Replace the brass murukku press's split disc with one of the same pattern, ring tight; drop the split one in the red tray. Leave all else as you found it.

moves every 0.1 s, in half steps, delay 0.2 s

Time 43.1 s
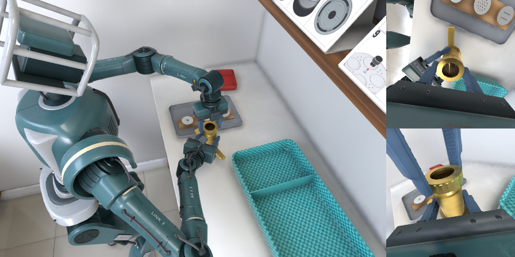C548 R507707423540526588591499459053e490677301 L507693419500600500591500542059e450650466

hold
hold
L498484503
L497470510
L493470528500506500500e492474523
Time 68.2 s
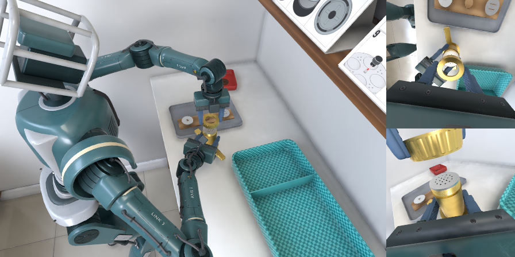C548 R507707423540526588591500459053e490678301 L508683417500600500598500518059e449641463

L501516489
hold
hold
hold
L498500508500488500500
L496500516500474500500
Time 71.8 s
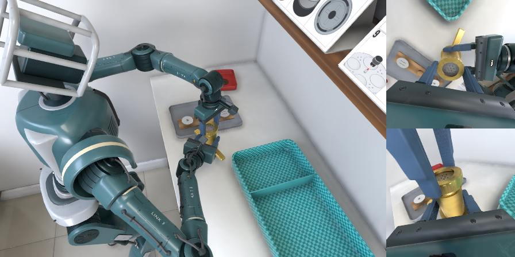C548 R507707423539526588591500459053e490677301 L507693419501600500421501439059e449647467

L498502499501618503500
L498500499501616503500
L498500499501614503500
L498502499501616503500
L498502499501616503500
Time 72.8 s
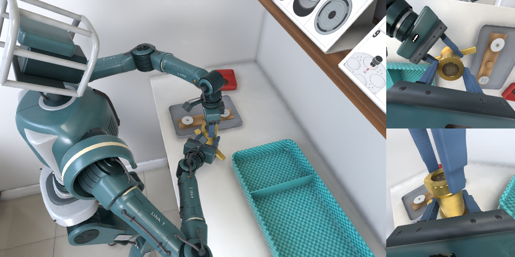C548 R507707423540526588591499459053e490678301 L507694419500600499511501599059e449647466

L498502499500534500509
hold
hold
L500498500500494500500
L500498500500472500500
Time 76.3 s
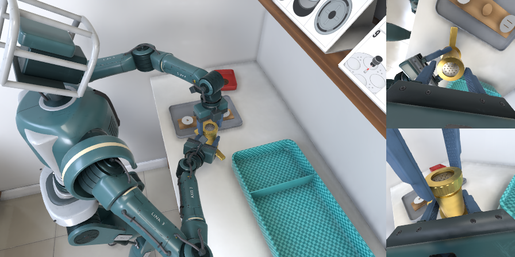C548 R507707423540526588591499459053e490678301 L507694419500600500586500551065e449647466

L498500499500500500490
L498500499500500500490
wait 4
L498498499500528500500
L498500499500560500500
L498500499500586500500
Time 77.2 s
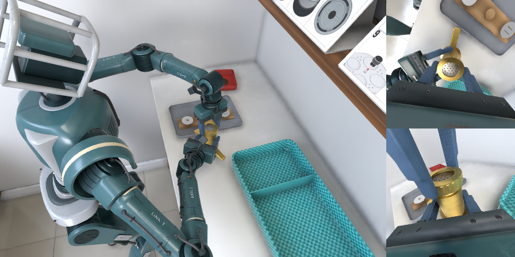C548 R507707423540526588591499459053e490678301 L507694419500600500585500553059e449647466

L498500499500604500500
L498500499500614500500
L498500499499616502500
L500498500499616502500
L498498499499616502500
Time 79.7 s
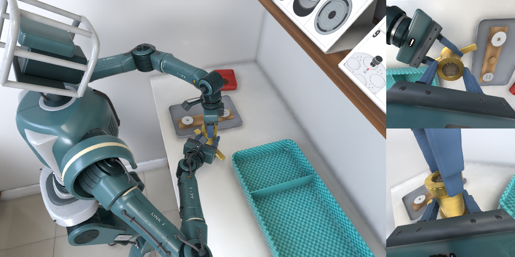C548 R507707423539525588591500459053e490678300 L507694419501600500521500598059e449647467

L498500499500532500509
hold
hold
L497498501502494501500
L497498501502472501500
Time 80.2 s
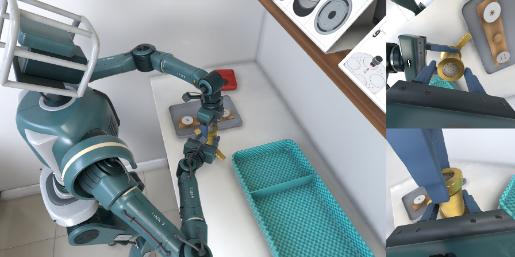C548 R507707423540526588591500459053e490678301 L507694419500600499549500587068e449647467

L500500500500446500500
L500500500498416499500
L500500500500394500500e500506500
L500498500500386500500
L498500499501384498500
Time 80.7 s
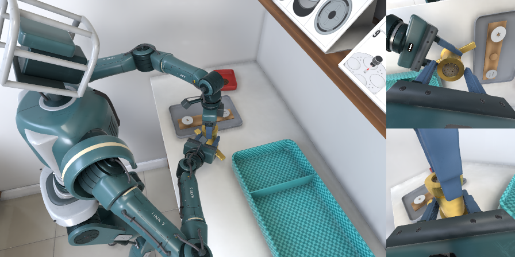C548 R507707423540525588591500459053e490678301 L507694419500600500500500600068e449647466

L498500499501382498500
L500498500498384499500
L500498500498386499500
L498498499500384500500
L498500499500382500500
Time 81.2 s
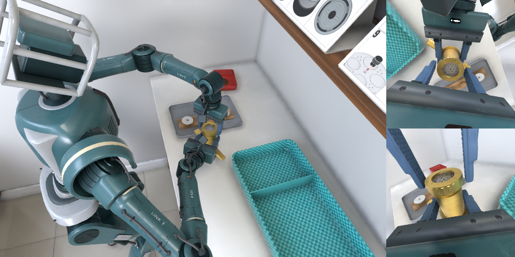C548 R507707423540525588591500459053e490678301 L507694419500600500411500545068e449648466

L500500500500384500500
L499500502500386500500
L498498499501386498500
L498498499501384498500
L500500500500384500500e501508498
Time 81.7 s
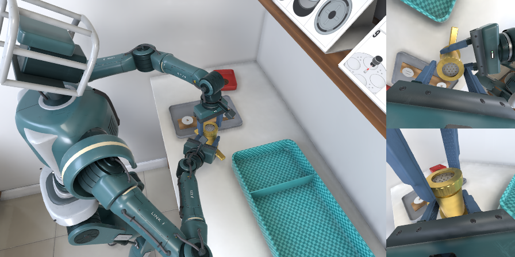C548 R507707423540525588591500459053e490678301 L507694419500600500421499439068e449647466

L499500502500384500500
L498500499500384500500
L498498499501382498500
L498500499501384498500
L500500500500384500500
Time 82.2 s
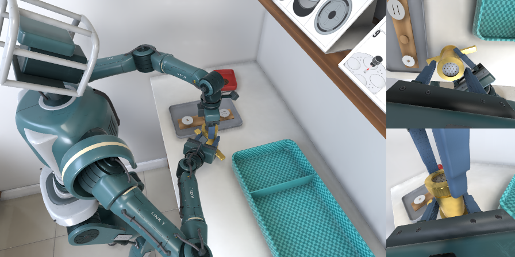C548 R507707423540525588591500459053e490678301 L507694419500600500520500402068e449648466

L500498500498384499500
L498498499500386500500
L497500501500384500500
L500500500500384500500
L500500500500388500500
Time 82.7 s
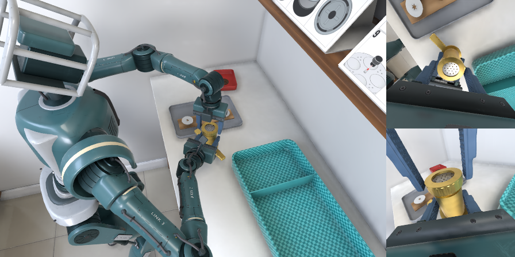C548 R507707423540525588591500459053e490678301 L507694419500600500597500474068e449647466

L498500499500410500500
L498498499500438500460
L499498502500468500460
L500500500500490500460
L498500499500500500460
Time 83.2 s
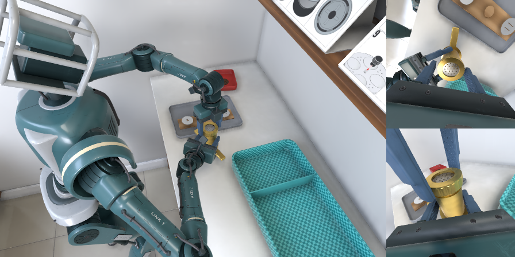C548 R507707423540525588591500459053e490678301 L507694419500600500584500554063e449647466

L498500499500502500490
L498500499500500500490
L498500499500500500490
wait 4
L498500499500528500500
L498500499500558500500
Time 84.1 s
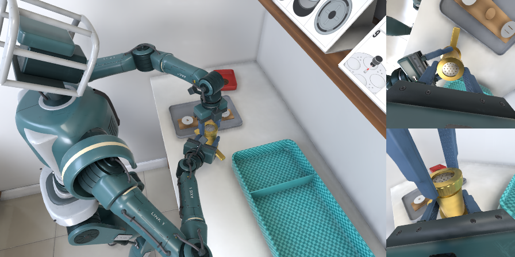C548 R507707423540525588591500459053e490678301 L507694419500600500584500555060e449647466

L498500499500586500500
L498500499500606500500
L498500499500614500500
L498500499500616500500
L500500500500614500500
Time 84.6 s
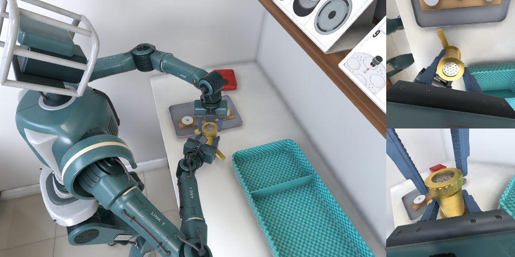C548 R507707423540525588591500459053e490678301 L507694419500600500599500485060e449647466

L500500500500618500500
L498500499499618502500
L498500499499616502500
L498500499498616499500
L498500499498616499500
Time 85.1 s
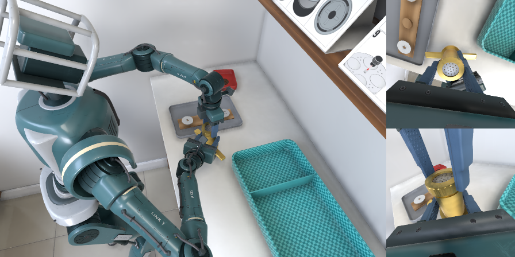C548 R507707423540526588591500459053e490678301 L507694419500600500519501402060e449647466

L498500499499616502500
L498500499499616502500
L498500499497616501500
L498500499497616501500
L498500499499616502500e500508500
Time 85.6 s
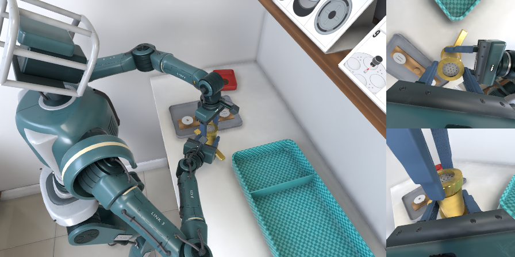C548 R507707423540526588591500459053e490677301 L507694419501600500421501439060e449647467

L498500499501616503500
L498500499501616503500
L498498499499618502500
L498500499499616502500
L498500499501618503500
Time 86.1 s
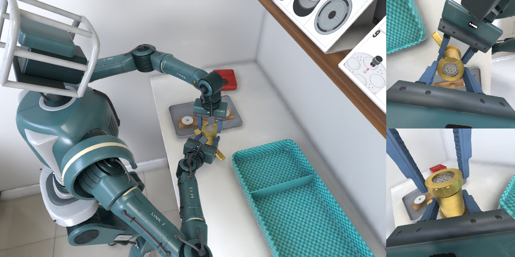C548 R507707423539525588591501459053e490678300 L507694419501600500406501534060e449648467

L498500499501618503500
L497500501502614501500
L497500501502616501500
L498500499502612501500
L498500499502588501500
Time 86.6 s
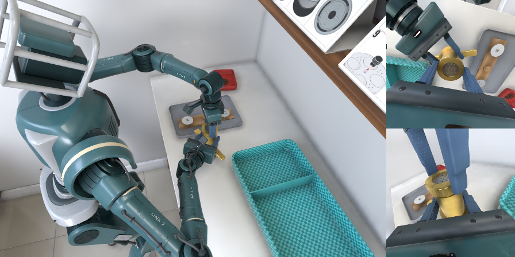C548 R507707423540525588591500459053e490678300 L507694419500600499502501600060e449648467

L498500499500562500510
L498500499500532500509
hold
hold
L499498502500496500500
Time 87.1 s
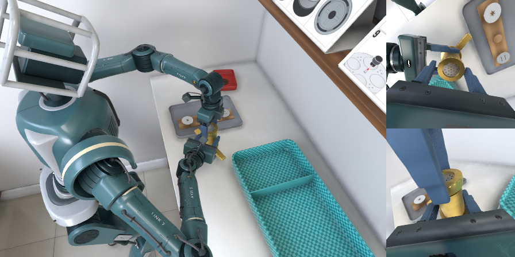C548 R507707423540525588591500459053e490678301 L507695419500600499549500587069e449648467

L499498502500472500500
L500500500500444500500
L500500500500416500500
L498500499500394500500
L498498499500386500500
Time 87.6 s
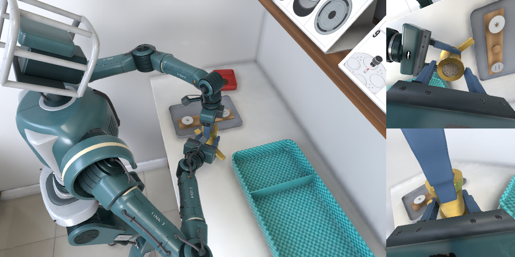C548 R507707423540525588591500459053e490678301 L507695419500600500520500598069e449648466

L500498500500386500500
L500500500500384500500e500504500
L498500499501382498500
L498500499501384498500
L499498502500384500500
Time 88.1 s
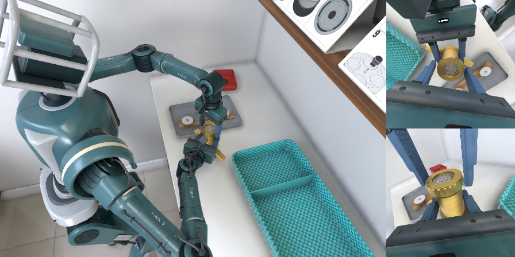C548 R507707423540525588591500459053e490678301 L507695419500600500422500563069e449647466

L499498502498384499500
L500500500501390498500
L498500499500410500500
L498500499500438500460
L500500500500468500460
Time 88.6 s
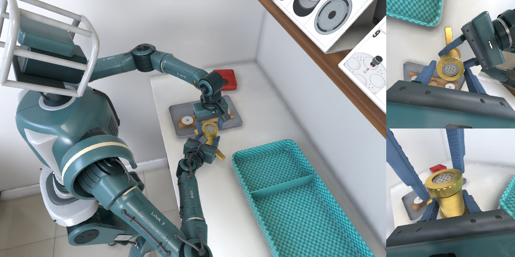C548 R507707423540526588591500459053e490678301 L507695419500600500407500462069e449647466

L500498500500490500460
L498498499500498500460
L498498499500506500490
L498500499500532500490
L498500499500562500490
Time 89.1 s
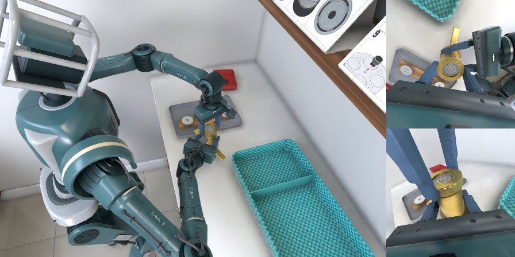C548 R507707423539525588591500459053e490678300 L507695419500600500417500444060e449647466

L498500499500588500500
L498498499500604500500
L498498499499608502500
L498498499499610502500
L498500499499610502500
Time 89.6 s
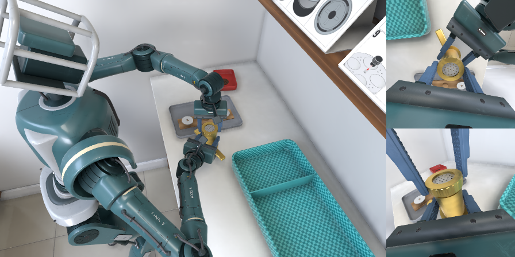C548 R507707423540525588591500459053e490678300 L507695419500600500403500524060e449647466

L498500499500606500500
L498500499500600500500
L498498499499588502500
L498498499499572502500
L498498499500558500500
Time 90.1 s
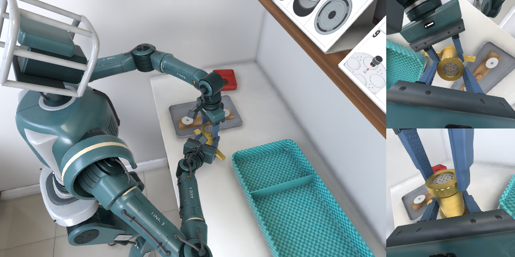C548 R507707423540526588591500459053e490678300 L507695419500600500458500591060e449647466

L498500499500546500500
L499500502500534500500
R497496501 L500498500500518500500
L500498500498508499490
L498498499500506500490
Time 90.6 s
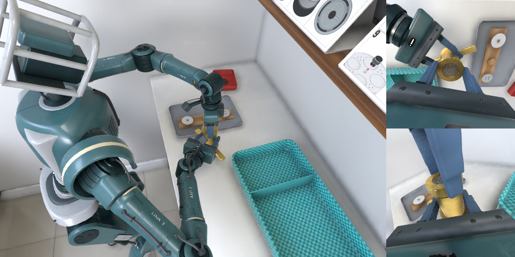C548 R507707423541526587590500457053e490678301 L507695419500600500499500600059e449647466

L498498499500504500490
hold
hold
hold
L500498500500506500510
L500498500500506500509
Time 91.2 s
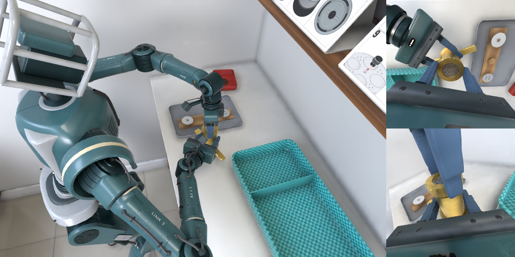C548 R507707423541525587590500457053e490678301 L507695419500600500500500600059e449647466

hold
hold
L499492502500498500512
L497474505499496497500
L496464523498482495500e493488524
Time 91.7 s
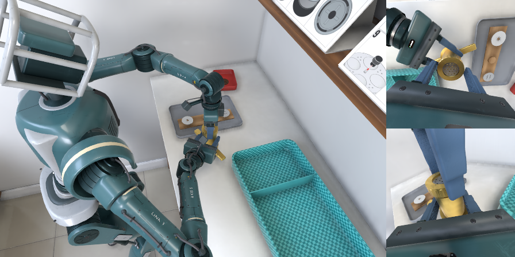C548 R507707423539526588591500459053e490678301 L507695419500600500502500600068e449647466

L493464549501460489500e480490551
L490472575500440484500
L488480594497424477500
L488486603491416474500
L487488608490414474500
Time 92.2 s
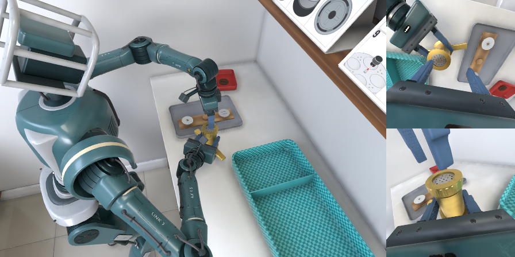C548 R507707423539525588591500459053e490678301 L506687430508600501473501596080e445644477

L487486608485414473500
L486486607482416471500
L486488602479420472500
L489488593480428475500
L491488577482440479500
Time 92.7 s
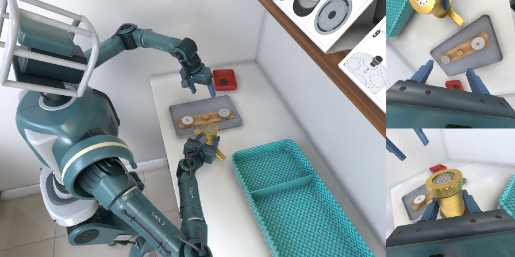C548 R507707423540525588591500459053e490678300 L503683460531595506415525546080e428645502

L493492553486458485500
L496496532492476491500
hold
L499498502
L498498499500500500500
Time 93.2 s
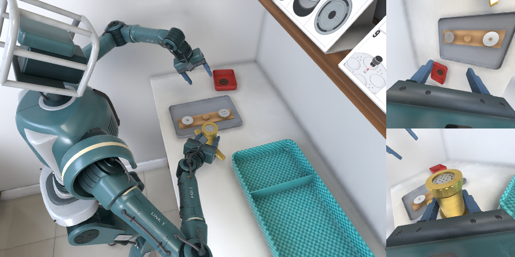C548 R507707423540526588591500459053e490678301 L500681478544589510410544497080e415648512

hold
hold
R515496513500502500500
R534494529500504500500
R558494544501506498500
R575494558503508499500 L500500500
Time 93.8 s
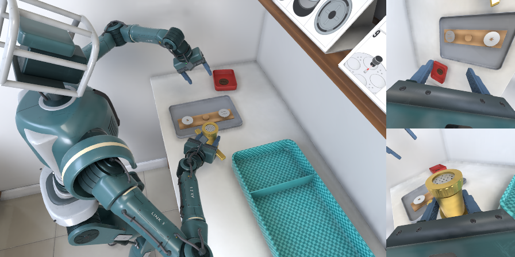C548 R508707424540526588591500459053e491678302 L500680478544589511411545496080e415648512

R586492567502510501500
R590492569500512500500
R590492569501512498500
R590492569503510499500
R591492570503510499500
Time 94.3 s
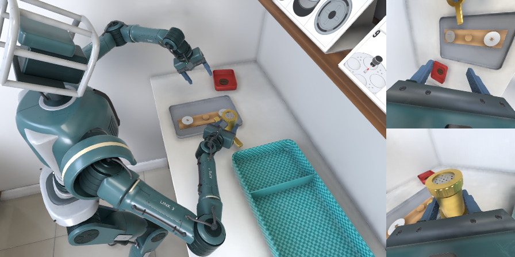C548 R529707441547526584587500451053e500682320 L501680478544589511411545496080e415648512

R590492569500510500500
R590492569500510500500
R588492568503512499500
R574512556503510499500
R560528545501506498500
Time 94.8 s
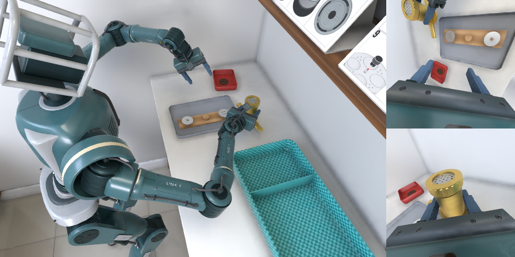C548 R557707464555526579582500443053e506681351 L500680478544589511411545496080e415648512

R536540525500504500500
R515542511
R504534500
R501520498
R499506497
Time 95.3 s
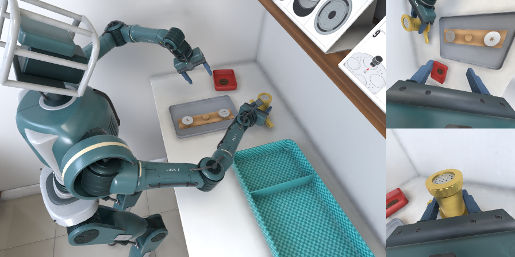C548 R568716473559526577579500439053e502685365 L501681478544589511411545496080e415648512

R501508498499500502511
hold
hold
hold
R499502497500500500500
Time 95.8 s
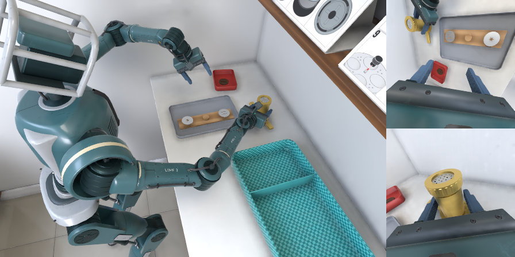C548 R568719473559526577579500439064e500687367 L500680478544589511411545496080e415648512

hold
hold
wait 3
R500502500
hold
hold
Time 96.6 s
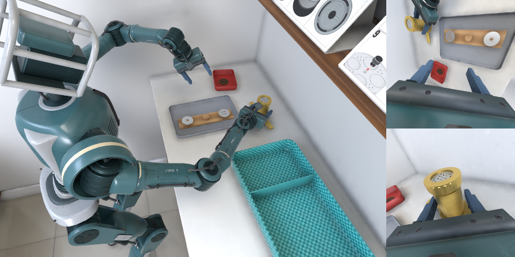C548 R568720473559526577579500439064e500687366 L500680478544589511411545496080e415648512

hold
R491492488500500500520
R479482472
R467472456
R457462446
R449452437
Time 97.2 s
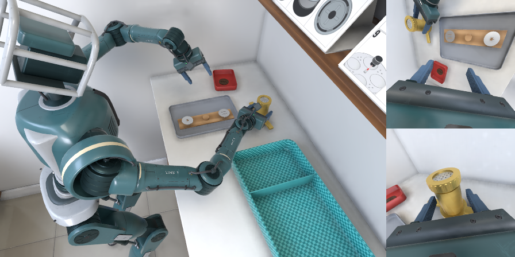C548 R566718470559526577579500439076e502687361 L500680478544589511411545496080e415648512

R444442432
R448444434
R455450442
R465462457
R478474474
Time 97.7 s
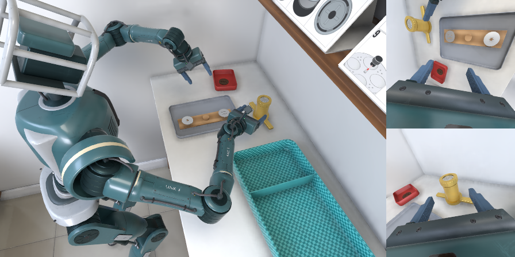C548 R552705452559526576579500439084e505680336 L500680478544589511411545496080e415648512

R491486488
R497496496
hold
hold
hold
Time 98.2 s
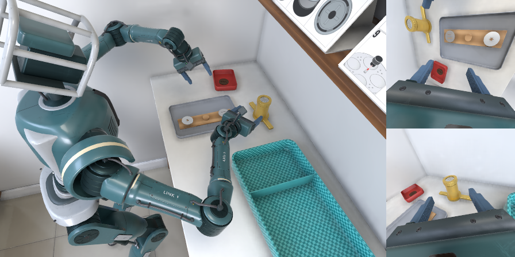C548 R547699445559526577579500439084e505677328 L500680478544589511411545496080e415648512

hold
hold
hold
hold
hold
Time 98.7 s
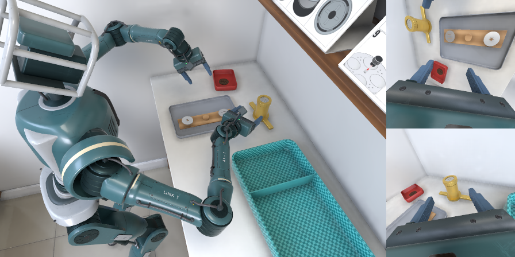C548 R547699445559526577579500439084e505677328 L500680478544589511411545496080e415648512

hold
